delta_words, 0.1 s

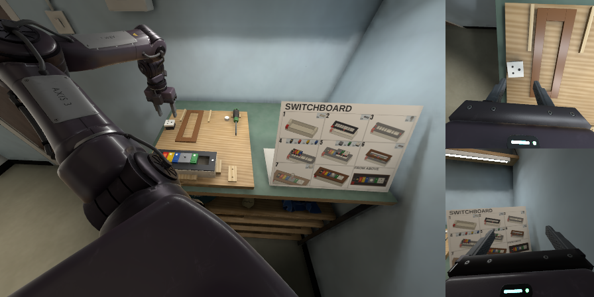R 443 220 79, 36 7 93, 93 -11 -35, 110. L -253 390 579, -1 100 6, 99 2 -11, 58. Base. Head 50 47. Camera 1366, 0 73 68, 100 0 0

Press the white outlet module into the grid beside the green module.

R right 0 tipaway 0 L left 11 down 15 away 18 tipnear 4 ccw 8 tipright 1 B500500500
